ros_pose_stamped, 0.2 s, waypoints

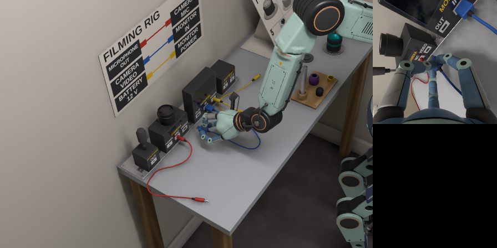R 575 189 60, 80 -21 -56, -55 11 -83, 7, tips 0 -4 139, 15 2 144, -15 2 144. Base. Camera 233 1287 1309, 24 -64 -73, -96 -25 -9
pose: {position: {x: 0.5748, y: 0.1888, z: 0.0596}, orientation: {x: -0.552, y: 0.689, z: -0.375, w: 0.283}}
gripper: {position: 0.0069}
thumb: {thumb_x: 0.0000, thumb_y: -0.0039, thumb_z: 0.1387}
index: {index_x: 0.0150, index_y: 0.0020, index_z: 0.1439}
middle: {middle_x: -0.0152, middle_y: 0.0022, middle_z: 0.1439}
base: {forward: 0.0000, left: 0.0000, turn_left: 0.000}

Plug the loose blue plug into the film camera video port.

pose: {position: {x: 0.6021, y: 0.1948, z: 0.0463}, orientation: {x: -0.502, y: 0.734, z: -0.380, w: 0.256}}
gripper: {position: 0.0152}
thumb: {thumb_x: 0.0000, thumb_y: 0.0041, thumb_z: 0.1338}
index: {index_x: -0.0200, index_y: -0.0081, index_z: 0.1178}
middle: {middle_x: 0.0198, middle_y: -0.0078, middle_z: 0.1179}
base: {forward: -0.0001, left: 0.0000, turn_left: 0.000}
